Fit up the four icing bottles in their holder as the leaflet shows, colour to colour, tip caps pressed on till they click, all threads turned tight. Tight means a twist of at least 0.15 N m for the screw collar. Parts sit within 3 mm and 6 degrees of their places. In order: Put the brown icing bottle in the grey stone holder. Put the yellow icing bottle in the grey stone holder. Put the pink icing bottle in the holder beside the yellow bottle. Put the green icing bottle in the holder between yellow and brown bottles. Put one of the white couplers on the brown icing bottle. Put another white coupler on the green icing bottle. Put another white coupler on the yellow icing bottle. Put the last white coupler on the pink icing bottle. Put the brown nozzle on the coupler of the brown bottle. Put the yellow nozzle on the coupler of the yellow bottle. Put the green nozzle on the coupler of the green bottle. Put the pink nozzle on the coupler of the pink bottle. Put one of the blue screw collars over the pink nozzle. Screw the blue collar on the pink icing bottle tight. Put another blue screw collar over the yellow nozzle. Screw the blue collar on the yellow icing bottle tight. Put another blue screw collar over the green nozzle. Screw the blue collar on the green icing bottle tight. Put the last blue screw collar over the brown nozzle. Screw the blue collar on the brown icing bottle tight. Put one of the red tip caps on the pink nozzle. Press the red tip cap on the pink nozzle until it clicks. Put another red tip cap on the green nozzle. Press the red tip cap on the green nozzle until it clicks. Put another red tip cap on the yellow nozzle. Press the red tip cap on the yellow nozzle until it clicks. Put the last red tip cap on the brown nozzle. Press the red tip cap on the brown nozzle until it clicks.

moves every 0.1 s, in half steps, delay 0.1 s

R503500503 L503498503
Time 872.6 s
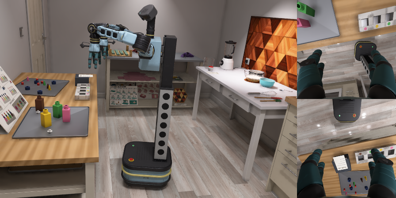C520 R419597759500600500498500400112t519434631i519566631m481566631r481434631e442552832 L424591652500600500502500600112t519566631i519434631m481434631r481566631e497550632

B501502501
B502506503
R502498501 B504512506
B505518510
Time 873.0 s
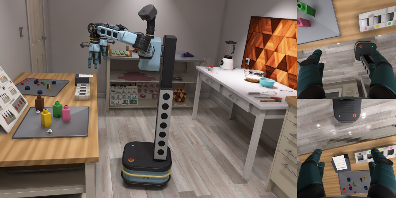C520 R419597758500600500499500400112t519434631i519566631m481566631r481434631e442552831 L424590651500600500501500600112t519566631i519434631m481434631r481566631e497550631

B507525514
B509531517
B511536519
B513541522
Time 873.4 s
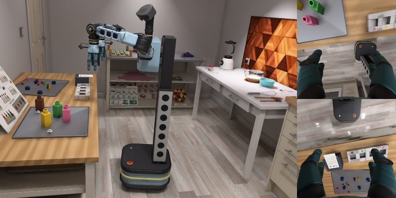C520 R416597743500600500503500400112t519434631i519566631m481566631r481434631e436552818 L425591636500600500497500600112t519566631i519434631m481434631r481566631e498549621

B514546525
L503500499 B515551528
B515556530
B517559531
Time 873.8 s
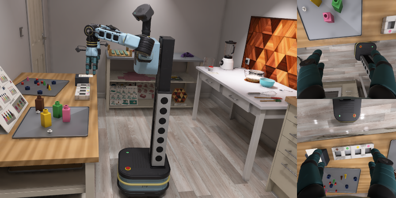C520 R411597716500600500510500401112t519434631i519566631m481566631r481434631e427552794 L428591610500600500490500599112t519566631i519434631m481434631r481566631e502550602

B518562533
R502500501 B518564535
B518567536
B519568536
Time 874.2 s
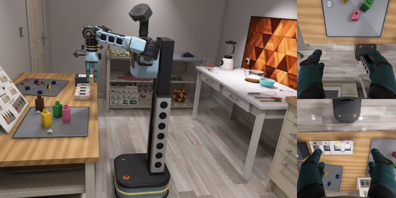C520 R408597680500600500520500402112t519434631i519566631m481566631r481434631e416552760 L435591575500600500480500598112t519566631i519434631m481434631r481566631e509550575

B520569537
B520569537
B519568537
B519567536
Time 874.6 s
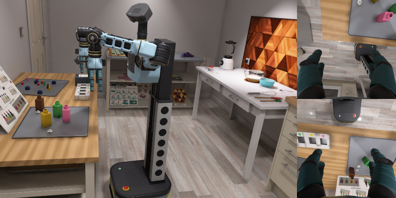C520 R409597640500600500530500405112t519434631i519566631m481566631r481434631e409552721 L447591539500600500470500595112t519566631i519434631m481434631r481566631e521550547

B519566535
B518564534
B517561532
B516557531
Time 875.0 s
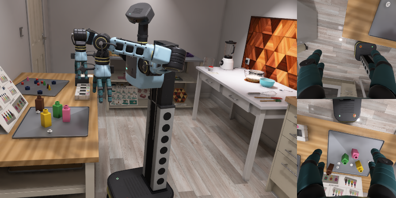C520 R414597602500600500539500408112t519434631i519566631m481566631r481434631e405552683 L461591506500600500461500592112t519566631i519434631m481434631r481566631e534550521

B515553529
B514549527
B513545524
B512539521
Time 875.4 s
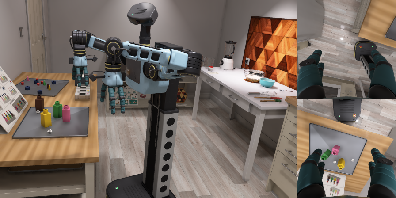C520 R420597573500600500547500411112t519434631i519566631m481566631r481434631e405552651 L475591480500600500453500588112t519566631i519434631m481434631r481566631e547550500

B510534518
B509528515
B507522512
B505515508
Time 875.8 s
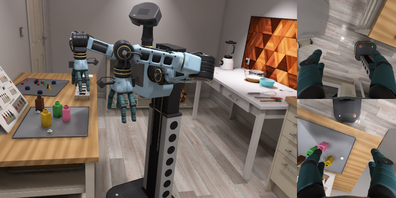C520 R425597555500600500551500414112t519434631i519566631m481566631r481434631e407552631 L485591465500600500449500586112t519566631i519434631m481434631r481566631e557550488

B503510505
hold
hold
hold
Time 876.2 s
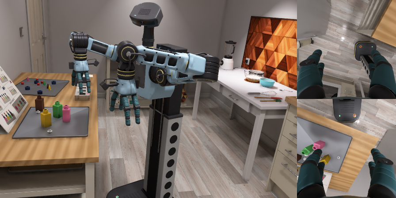C520 R427597550500600500552500415112t519434631i519566631m481566631r481434631e407552624 L488591461500600500448500585112t519566631i519434631m481434631r481566631e560549484

hold
hold
R479508519500508500500t500502500i500498500m500498500r500502500
R454518540500516500500t500512500i500488500m500488500r500512500
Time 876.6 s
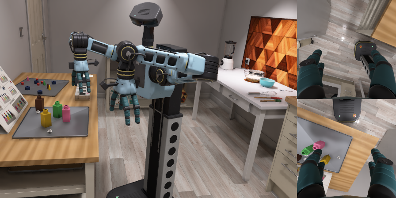C520 R427597550500600500552500415112t519434631i519566631m481566631r481434631e408552624 L487591461500600500448500585112t519566631i519434631m481434631r481566631e560550484

R422530567500528500500
R401536586500538500500t500511500i500489500m500489500r500511500
R387544598500550500500t500511499i500490499m500490499r500510499e483526606
R378546604500558500500t500511500i500489500m500489500r500511500
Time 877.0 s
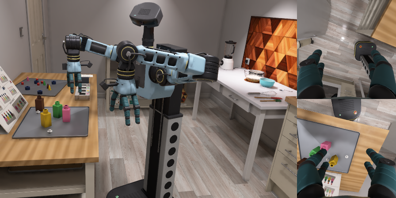C520 R414602561500600500537500407090t519447631i519554632m481554632r481446632e404555634 L487591461500600500448500585112t519566631i519434631m481434631r481566631e560550484

R376548605502564501500t500511500i500489500m500489500r500511500
R373548606502566501500t500512500i500488500m500488500r500512500
R373550608502570501500t500512500i500489500m500489500r500511500
R371550608501572503500t500510500i500489500m500489500r500511500e511526577
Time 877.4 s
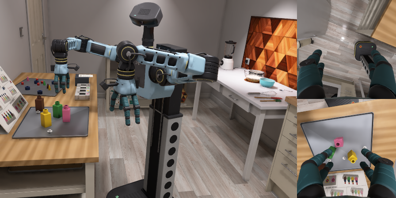C520 R394610577501600500503500400063t519461631i519541631m481541631r481459631e403560651 L488591461500600500448500585112t519566631i519434631m481434631r481566631e560550484

R373550608501572503500t500505500i500495500m500495500r500505500e513522565
R373550608501570503500t500503500i500495500m500495500r500505500e511518550
R376548605501566503500t500503499i500496499m500496499r500504499e509518537
R380546600501560503500t500509499i500487498m500487498r500513498
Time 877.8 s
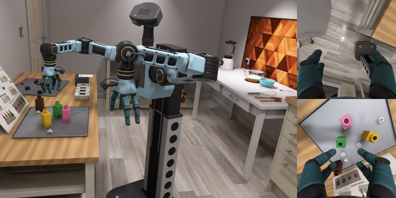C520 R372618595501600500463500407049t519469631i519533631m481533631r481467631e405565663 L487591462500600500448500585112t519566631i519434631m481434631r481566631e560550484

R390542593501552503500t500503499i500495499m500495499r500505499
R402538582501542503500t500498500i500501500m500501500r500499500
R422534567501532503500t500495501i500504501m500504501
R437532553501524503500r500496501
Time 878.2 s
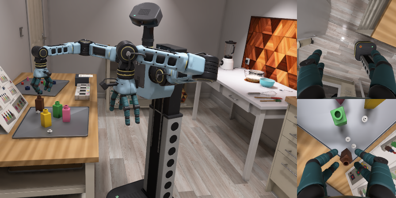C520 R355625610501600500438501421040t519472630i519528630m481528630r481472630e406568666 L487591462500600500448500585112t519566631i519434631m481434631r481566631e560550484

R457530536
R474526523499508502500i500501500m500501500
R488518511499504502500
hold
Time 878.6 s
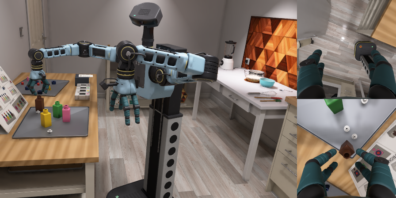C520 R347630616501600500432501427045t519469631i519530631m481530631r481469631e405570665 L487591462500600500448500585112t519566631i519434631m481434631r481566631e560550484

R499502502
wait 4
R504496501
hold
hold
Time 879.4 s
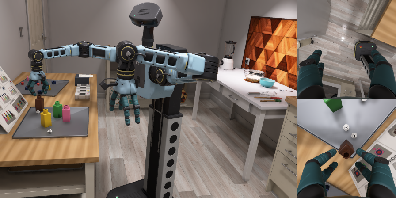C520 R347631616500600500431500428045t519469631i519531631m481531631r481469631e405571665 L487591462500600500448500585112t519566631i519434631m481434631r481566631e560550484

hold
hold
R501526503
R504552501500498500500
R504566501
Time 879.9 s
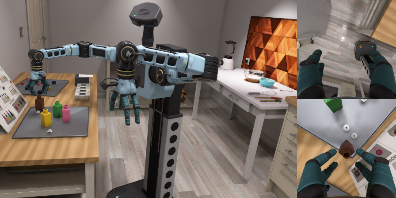C520 R347631616500600500431500428045t519469631i519531631m481531631r481469631e405571665 L487591462500600500448500585112t519566631i519434631m481434631r481566631e560550484

R502560501e498512493
R502540501e498504493
Re501502496
hold
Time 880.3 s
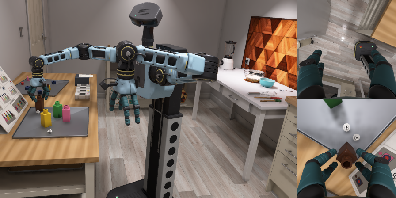C520 R347641616501600500432501427045t519469631i519531631m481531631r481469631e405573664 L487591462500600500448500585112t519566631i519434631m481434631r481566631e560550484

hold
hold
Rt500506500i500494500m500494500r500506500
Rt500512500i500488500m500488500r500512500
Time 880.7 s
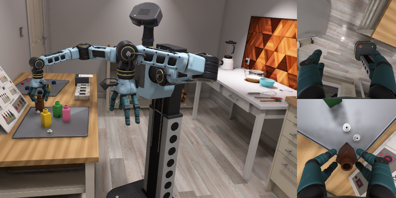C520 R347642616500600500432500427045t519469631i519531631m481531631r481469631e405574665 L487591462500600500448500585112t519566631i519434631m481434631r481566631e560550484

Rt500513500i500488500m500488500r500512500
Rt500508500i500489500m500489500r500512500
Rt500504498i500494498m500494498r500507498
Rt500508496i500488495m500487495r500513495
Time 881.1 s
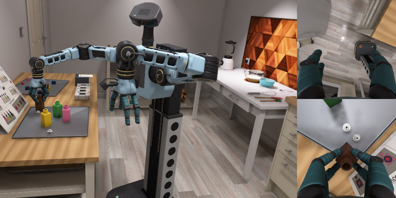C520 R347642616500600500432500427022t519481632i519519631m481520632r481480632e405574665 L487591462500600500448500585112t519566631i519434631m481434631r481566631e560550484

Rt500513494i500481491m500480491r500520491
Rt500511496i500484494m500482493r500517493
R503496505t500507498i500489496m500487495r500513495
R510484526i500489496
R519472552
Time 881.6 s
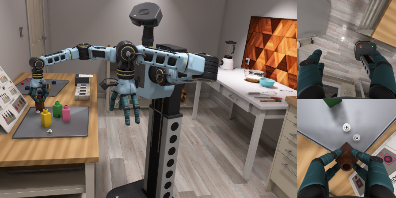C520 R347642616500600500432500427017t519484630i519517630m481518630r481482630e405574665 L487591462500600500448500585112t519566631i519434631m481434631r481566631e560550484

R530466590500498500500
R541468620500496500500t500508497i500487495m500486494r500514494
R548472646500494500500t500509497i500485494m500484494r500517493
R552472658500494500500t499511496i500483493m500482492r500519492
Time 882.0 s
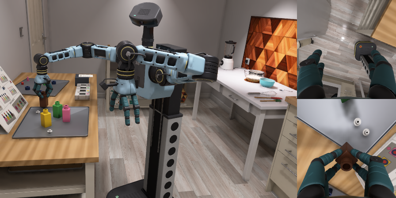C520 R351638627500600500432500426018t519483630i519517630m481518630r481482630e410572676 L487591461500600500448500585112t519566631i519434631m481434631r481566631e560550484

R555474663501494498500i500482492m500481492r500520491
R556474665501494498500
R556476665501492498500
R556474665501492498500
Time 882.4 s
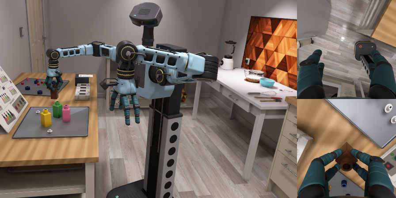C520 R359634653499600500435499424017t519484630i519517630m481518630r481482630e425573694 L487591462500600500448500585112t519566631i519434631m481434631r481566631e560550484

R556476665503492499500
R556478665503492499500e590514546
R556482665503492499500e585516538
R556486665501494498500e579516530
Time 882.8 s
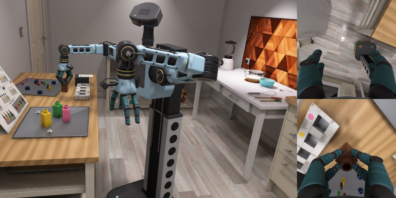C520 R368630680499600500439499421017t519484630i519517630m481518630r481482630e441574705 L487591462500600500448500585112t519566631i519434631m481434631r481566631e559550484

R557490663501494498500e570512523
R555492661501494498500e558506516
R551492649503494499500e547506511
R547492635
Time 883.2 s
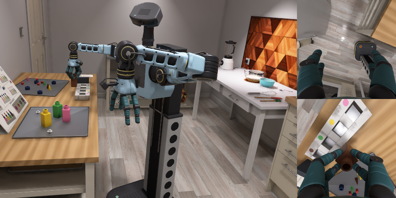C520 R377628706500600499442499419017t519484630i519517630m481518630r481482630e453577709 L487591462500600500448500585112t519566631i519434631m481434631r481566631e559549484

R540494616503496499500
R534500597
R527506574
R519512552502498501500
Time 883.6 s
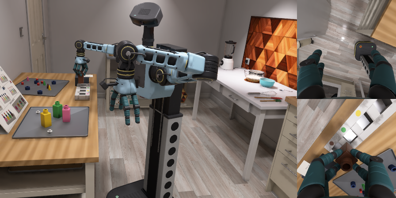C520 R383627727500600499444500417017t519484630i519517630m481518630r481482630e458577710 L487591462500600500448500585112t519566631i519434631m481434631r481566631e559549484

R513512531
hold
hold
hold
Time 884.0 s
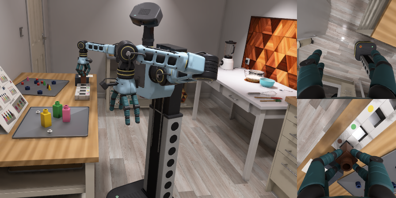C520 R386629733500600500445500417017t519484630i519517630m481518630r481482630e459577711 L487591462500600500448500585112t519566631i519434631m481434631r481566631e559549484

hold
R502506501
R503512503500498500500
R503518503
R503520503
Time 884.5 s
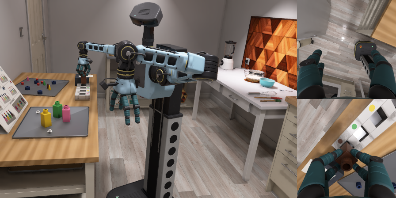C520 R386631734500600500445500417017t519484630i519517630m481518630r481482630e459577710 L487591462500600500448500585112t519566631i519434631m481434631r481566631e559549484

R502526501
R502530501
R503532499
R504534501
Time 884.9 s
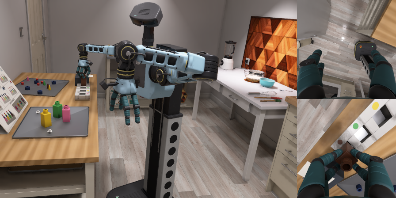C520 R386635734500600500445500416017t519484630i519517630m481518630r481482630e458577710 L487591462500600500448500585112t519566631i519434631m481434631r481566631e559549484

R502526501
R504518501
R502510501
hold
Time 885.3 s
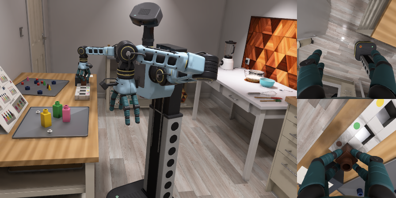C520 R386640734500600500445500416017t519484630i519517630m481518630r481482630e458578710 L487591462500600500448500585112t519566631i519434631m481434631r481566631e559549484

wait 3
Rt500505498i500491497m500490496r500510496
Rt500499500i500499500m500499500r500501500
Rt500498500i500502500m500502500r500498500
R504496501t500496500i500504500m500504500r500496500
R504490501t500489500i500511500m500510500r500490500
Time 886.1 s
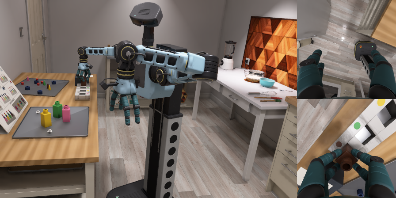C520 R386640734500600500445500416021t519482630i519519630m481520630r481480631e458578710 L487591462500600500448500585112t519566631i519434631m481434631r481566631e559549484

R503478499t500487501i500513501m500512500r500488500
R501450492t500491501r500491501e502502501
R502428475500498500500i500505501m500504501e506500502
R498432434500494500500i500501500r500499500e514496502
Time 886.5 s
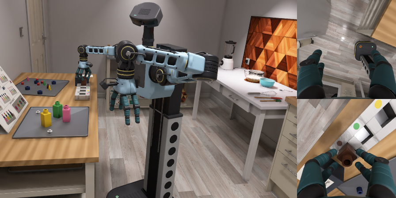C520 R386636734500600500445500416044t519470631i519530631m481531630r481470631e459578710 L487591462500600500448500585112t519566631i519434631m481434631r481566631e559549484

R496452389500490500500e514498502
R493476353500486500500
R494490336498484499500
R494496330498482499500
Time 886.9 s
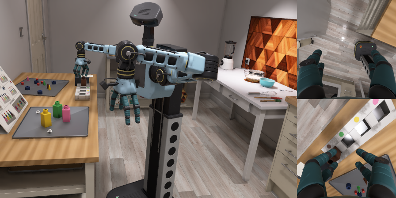C520 R385628716499600501450501413045t519470631i519531631m481531631r481470631e461578711 L487591462500600500448500585112t519566631i519434631m481434631r481566631e559549484

R494500330496480499500
R494500330498480499500e456496492
R494500330496478499500e445496489
R494500328498478499500e430496482
